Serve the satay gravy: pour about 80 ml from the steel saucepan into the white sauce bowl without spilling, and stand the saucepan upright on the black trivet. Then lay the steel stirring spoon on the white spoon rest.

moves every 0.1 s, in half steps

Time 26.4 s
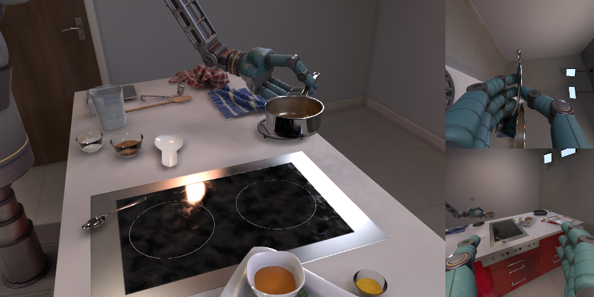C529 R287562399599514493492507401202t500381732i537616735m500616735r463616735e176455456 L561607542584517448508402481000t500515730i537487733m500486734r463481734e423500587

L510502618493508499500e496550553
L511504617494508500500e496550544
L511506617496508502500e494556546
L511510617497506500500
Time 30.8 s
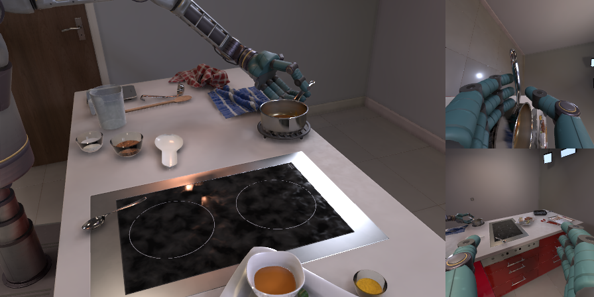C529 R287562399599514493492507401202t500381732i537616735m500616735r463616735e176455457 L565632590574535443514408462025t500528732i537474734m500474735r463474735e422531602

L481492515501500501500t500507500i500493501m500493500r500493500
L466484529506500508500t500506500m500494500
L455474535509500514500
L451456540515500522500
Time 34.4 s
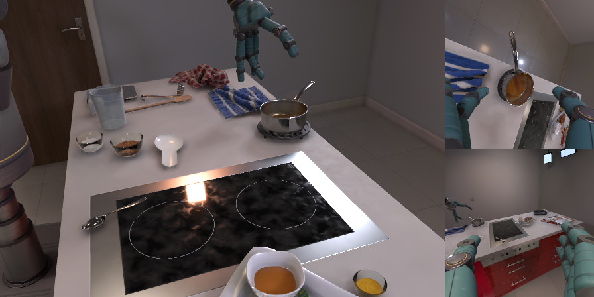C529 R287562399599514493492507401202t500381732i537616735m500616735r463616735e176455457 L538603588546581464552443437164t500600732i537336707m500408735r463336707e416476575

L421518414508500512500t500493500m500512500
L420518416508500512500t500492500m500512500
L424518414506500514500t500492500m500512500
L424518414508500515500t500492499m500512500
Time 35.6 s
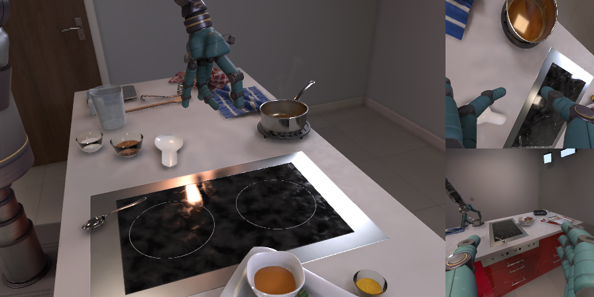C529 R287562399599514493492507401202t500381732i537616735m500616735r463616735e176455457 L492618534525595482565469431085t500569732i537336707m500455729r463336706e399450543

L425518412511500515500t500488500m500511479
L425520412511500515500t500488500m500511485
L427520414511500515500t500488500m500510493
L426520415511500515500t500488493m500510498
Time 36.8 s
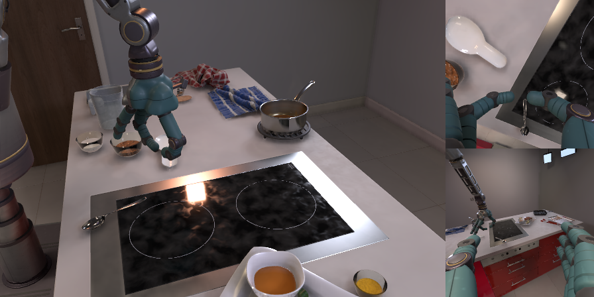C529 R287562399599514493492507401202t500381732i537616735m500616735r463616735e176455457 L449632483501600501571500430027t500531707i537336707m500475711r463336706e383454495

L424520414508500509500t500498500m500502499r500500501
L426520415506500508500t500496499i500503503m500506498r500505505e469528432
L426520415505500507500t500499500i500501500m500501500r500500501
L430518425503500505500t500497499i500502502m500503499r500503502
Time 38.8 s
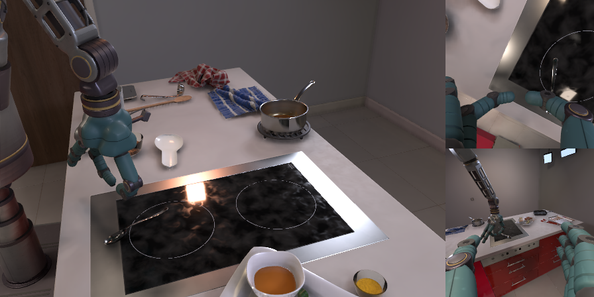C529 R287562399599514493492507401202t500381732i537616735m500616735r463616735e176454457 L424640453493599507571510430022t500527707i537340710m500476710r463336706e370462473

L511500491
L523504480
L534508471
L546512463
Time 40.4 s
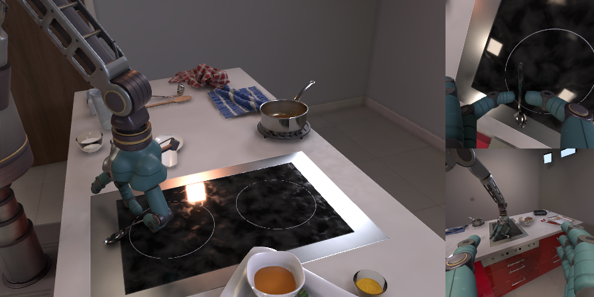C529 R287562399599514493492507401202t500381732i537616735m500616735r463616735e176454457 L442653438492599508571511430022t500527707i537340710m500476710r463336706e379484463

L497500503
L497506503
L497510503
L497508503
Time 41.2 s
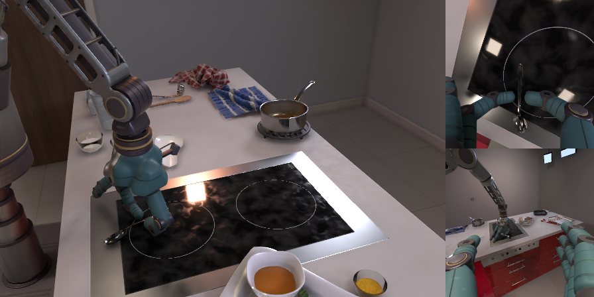C529 R287562399599514493492507401202t500381732i537616735m500616735r463616735e176454457 L442657438493599507571510430021t500526706i537340710m500476710r463336706e380486463

Lt500501502
Lt500501502
hold
hold
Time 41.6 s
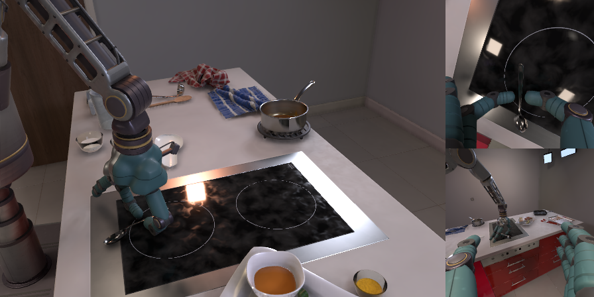C529 R287562399599514493492507401202t500381732i537616735m500616735r463616735e176454457 L442656438492599507571511430022t500527708i537340710m500476710r463336706e380486463

hold
hold
L497496500t500497500i500496496m500502500
Lt500495500m500505500
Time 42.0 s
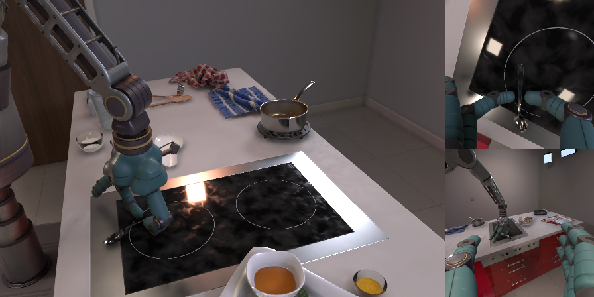C529 R287562399599514493492507401202t500381732i537616735m500616735r463616735e176454457 L442656438492599507571511430021t500526708i537340710m500477710r463336706e379486463

Li500496496
Lt500496500m500505500
Lt500497500m500505500
Lt500497500m500505500
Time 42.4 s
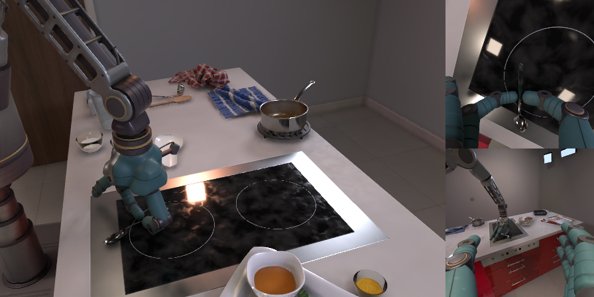C529 R287562399599514493492507401202t500381732i537616735m500616735r463616735e176454457 L441656438492599508571511430009t500521708i537341711m500484710r463336706e379486463

Lt500496500m500505500
L499494501t500496500m500505500
Lt500496500m500505500
Lt500500499m500501499
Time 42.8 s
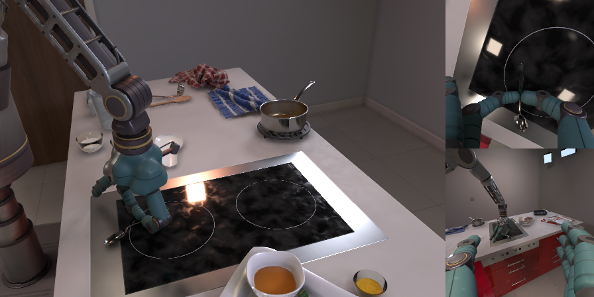C529 R287562399599514493492507401202t500381732i537616735m500616735r463616735e176454457 L442656438492599508571511430002t500518709i537341711m500487711r463336706e379486463

Lt500499498i500497498m500503497r500505504
Li500501501r500510508
Lt500497498i500504503m500504498r500510508
Lt500497499i500506505r500509507
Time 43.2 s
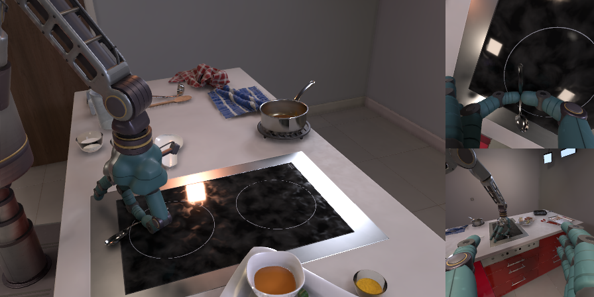C529 R287562399599514493492507401202t500381732i537616735m500616735r463616735e176454457 L442656438492599508571511430001t500518707i537344713m500489709r463345714e379486463

Li500505504r500509506
Li500506504r500509506
Li500504503m500503499r500507505
Li500505503r500505504
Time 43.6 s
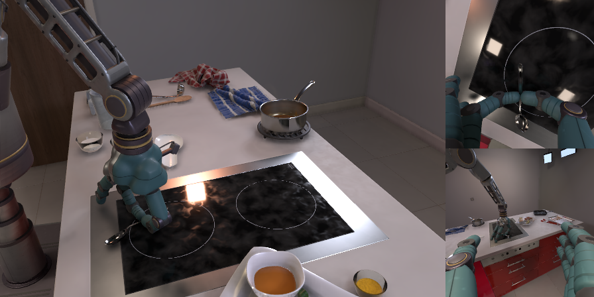C529 R287562399599514493492507401202t500381732i537616735m500616735r463616735e176454457 L442656438492599508571511430000t500517707i537349718m500489709r463355721e379486463

L497490503i500505504
L497482503
L499470504i500504502
L498458506i500499499
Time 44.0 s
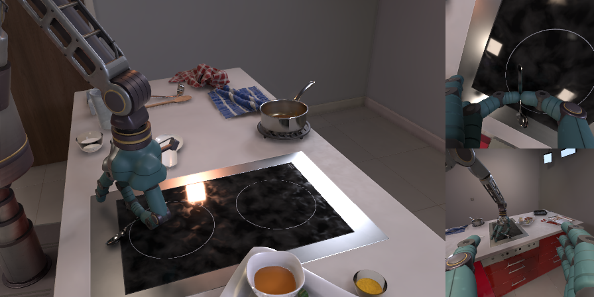C529 R287562399599514493492507401202t500381732i537616735m500616735r463616735e176454457 L442652438493599507571510430000t500517707i537356722m500489710r463358723e379483464

L498446511i500499499r500501500
L498438514i500503501m500503499
L500446516i500503502
L501462511i500503502
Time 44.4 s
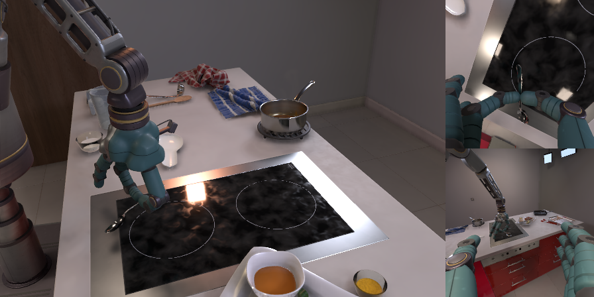C529 R287562399599514493492507401202t500381732i537616735m500616735r463616735e176454457 L442642441493600507571510430000t500516707i537357722m500489710r463359723e376475467

L499484507t500498499
Lm500503498
hold
hold
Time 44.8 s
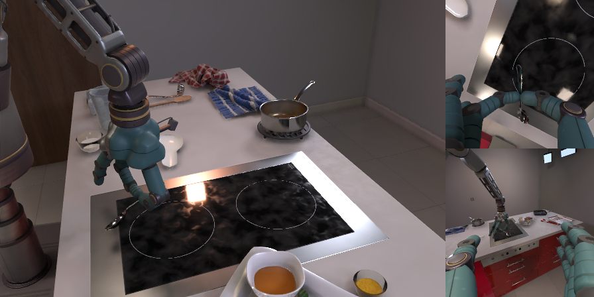C529 R287562399599514493492507401202t500381732i537616735m500616735r463616735e176454457 L442641441492599508571511430000t500516707i537358723m500490710r463359723e376474467

L498492509500502500500
L498490517499508501500
L500488530499514501500
L501488541500522503500
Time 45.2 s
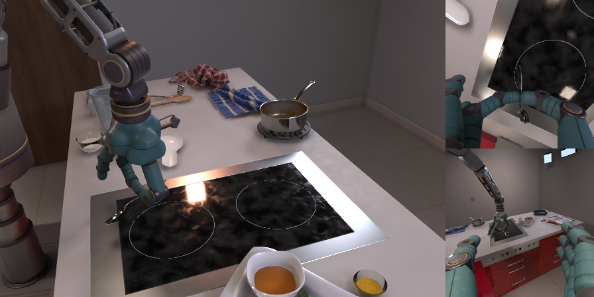C529 R287562399599514493492507401202t500381732i537616735m500616735r463616735e176454457 L442640444492599508567511427000t500516707i537358723m500490710r463359723e377473469

L502488549500528503500
L502488552500534503500
L503490551502536504500
L501492547502536504500
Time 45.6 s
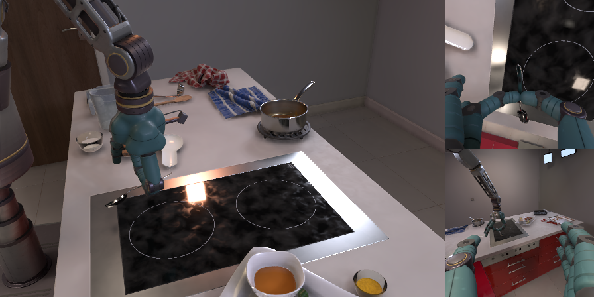C529 R287562399599514493492507401202t500381732i537616735m500616735r463616735e176454457 L443639454493599510548512413000t500516707i537358723m500489710r463359723e380469475

L503492545502536504500
L501494544502536504500
L501492541500536506500
L498494541500536506500
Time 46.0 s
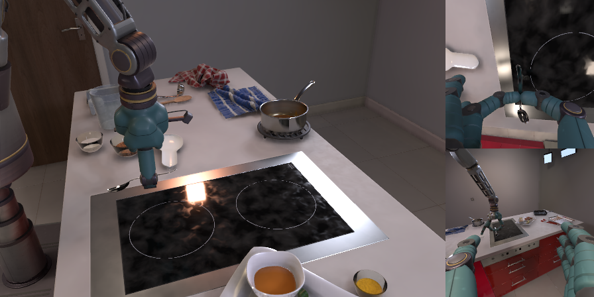C529 R287562399599514493492507401202t500381732i537616735m500616735r463616735e176454457 L444638464493599512520514403000t500516707i537358723m500490710r463359723e382466480

L501494541502536504500
L501494538502536504500
L501496538502536504500
L501496538502536504500e514494523
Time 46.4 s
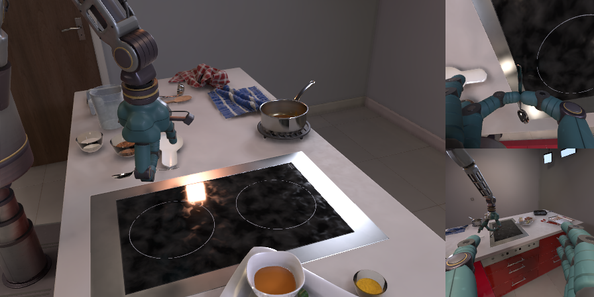C529 R287562399599514493492507401202t500381732i537616735m500616735r463616735e176454457 L444638471494599515496514401000t500516707i537358723m500489710r463359723e385464484

L501494535502536504500e514492523
L499494537502534504500e511492521
L501494535500536503500e509494516
L499496537502536504500
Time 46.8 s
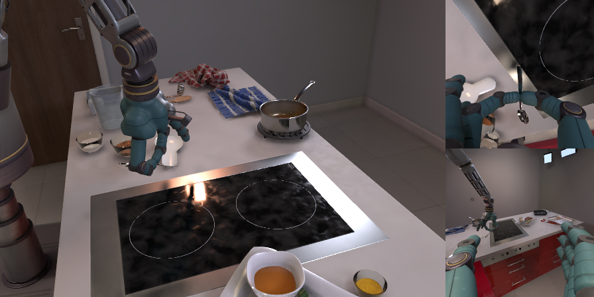C529 R287562399599514493492507401202t500381732i537616735m500616735r463616735e176454457 L445638479496599517466515407000t500516707i537358723m500490710r463359723e387461490

L499496537502536504500
L501496535502536504500
L501496538502536504500
L501496538502536504500
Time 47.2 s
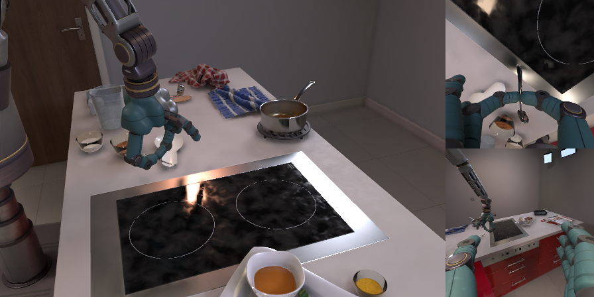C529 R287562399599514493492507401202t500381732i537616735m500616735r463616735e176454457 L445638486498598519442514420000t500516707i537358723m500490710r463359723e389460494

L499496537499536504500
L499496537499536504500
L501496538500536503500
L500496540502534504500
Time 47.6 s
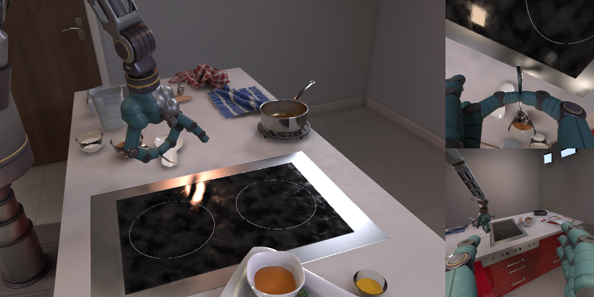C529 R287562399599514493492507401202t500381732i537616735m500616735r463616735e176455457 L446638493501598518423512438000t500516707i537358723m500489710r463359723e391457500

L501496538502534504500
L501498541502536504500
L501500544502536504500
L500500545502536504500
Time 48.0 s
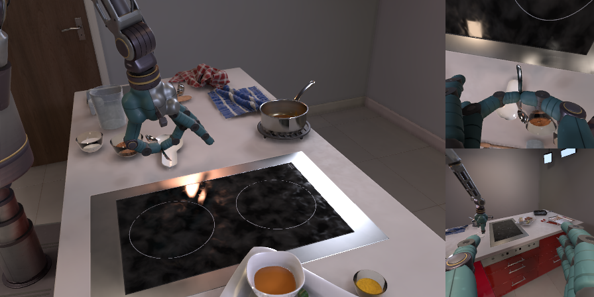C529 R287562399599514493492507401202t500381732i537616735m500616735r463616735e176455457 L447639502503598519409510461000t500516707i537358723m500489710r463359723e392456505

L500500545500536503500
L501500547500536503500
L502502552502536504500
L502504555502534504500
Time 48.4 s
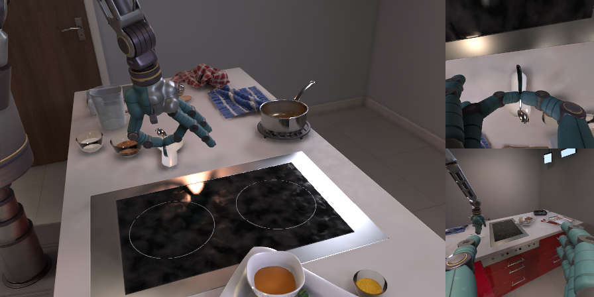C529 R287562399599514493492507401202t500381732i537616735m500616735r463616735e176455457 L447640510506598518402509484000t500516707i537358723m500489710r463359723e394454511

L502508552500530503500
L502508549500524503500
L500508540501514501500
L500506527
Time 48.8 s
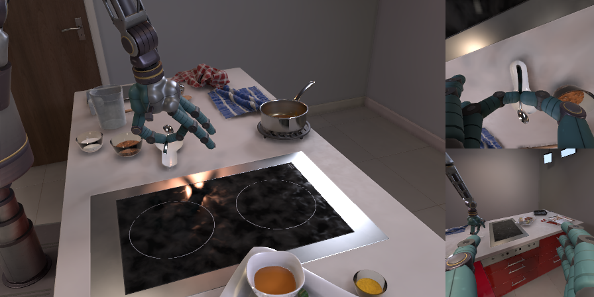C529 R287562399599514493492507401202t500381732i537616735m500616735r463616735e176455457 L448642520507598517400507502000t500516707i537358723m500489710r463359723e397455517

L498502514
L498498506500498500500
hold
hold
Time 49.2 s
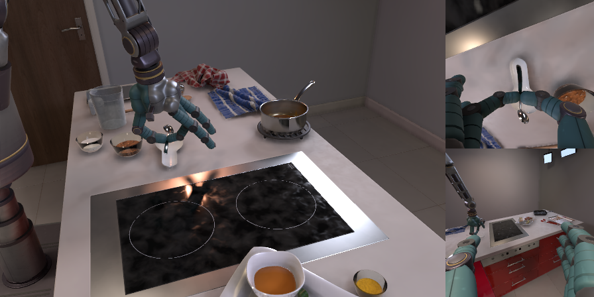C529 R287562399599514493492507401202t500381732i537616735m500616735r463616735e176455457 L448643521507598517400507501000t500516707i537358723m500489710r463359723e398455517

hold
Lt500499500m500504498
L497496500500502500500
hold
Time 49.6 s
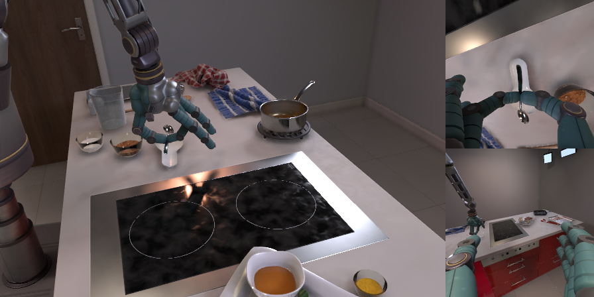C529 R287562399599514493492507401202t500381732i537616735m500616735r463616735e176455457 L448643521507598517400507502000t500516708i537358723m500490710r463359723e398455517

hold
L499496501
hold
hold
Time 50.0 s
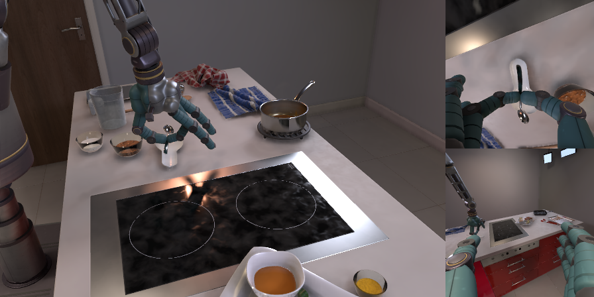C529 R287562399599514493492507401202t500381732i537616735m500616735r463616735e176455457 L448643521507598517400507502000t500516708i537358723m500490710r463359723e398455517

L497502503
L499512504
L500526506500502497500
L502532507
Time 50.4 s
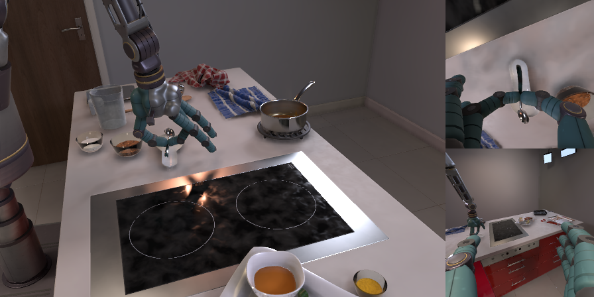C529 R287562399599514493492507401202t500381732i537616735m500616735r463616735e176455457 L448646521507598517400507503000t500516708i537358723m500490710r463359723e399457516

L499528507
L499518504500502500500
L499506501
hold
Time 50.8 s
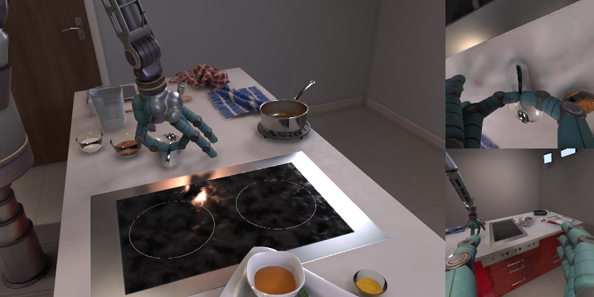C529 R287562399599514493492507401202t500381732i537616735m500616735r463616735e176454457 L449651522508598517400507504000t500517708i537358723m500490710r463359723e402461514

hold
hold
hold
hold
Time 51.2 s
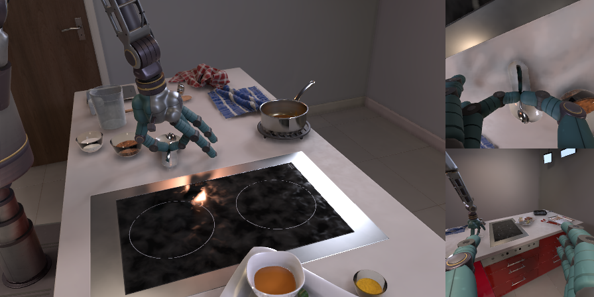C529 R287562399599514493492507401202t500381732i537616735m500616735r463616735e176455457 L449651522508598517400507504000t500517708i537358723m500490710r463359723e402461514

L497498503
L497504503
L496508502
L497508500
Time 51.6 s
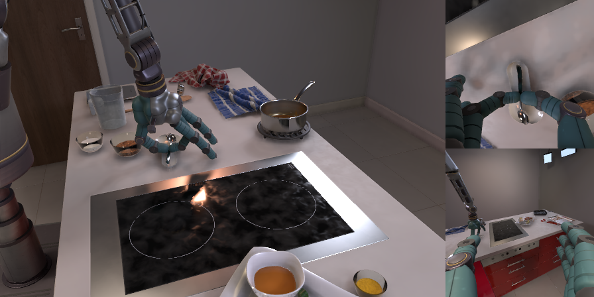C529 R287562399599514493492507401202t500381732i537616735m500616735r463616735e176455457 L448653522508598517400507504000t500517708i537358723m500490710r463359723e402462513

L499506501
L499496501
hold
hold
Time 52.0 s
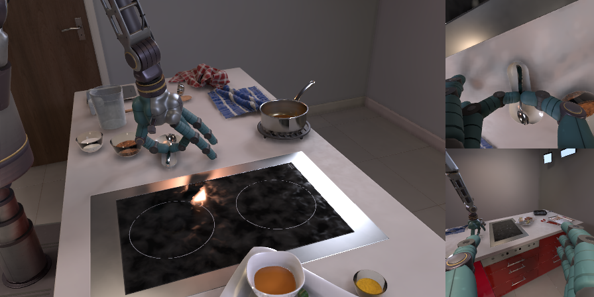C529 R287562399599514493492507401202t500381732i537616735m500616735r463616735e176455457 L448653522508598517400507504000t500517707i537358723m500490710r463359723e402463513

hold
hold
hold
hold
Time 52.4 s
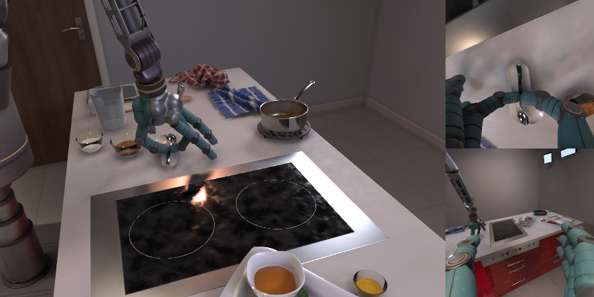C529 R287562399599514493492507401202t500381732i537616735m500616735r463616735e176455457 L448653522508598517400507504000t500517707i537358723m500490710r463359723e402463513

L496494502t500499500m500501499
L496492502t500501500m500499500
L496492502t500502500m500498500
Lt500503500m500498500
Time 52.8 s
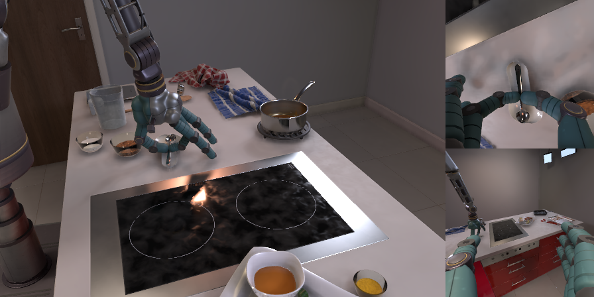C529 R287562399599514493492507401202t500381732i537616735m500616735r463616735e176455457 L448652522508598517400507504001t500518708i537358723m500488710r463359723e402462513

L496494502t500503500m500497500
Lt500506500i500496497m500493500r500496498
Lt500508500i500487491m500490500r500487491
Lt500507500i500484488r500484489
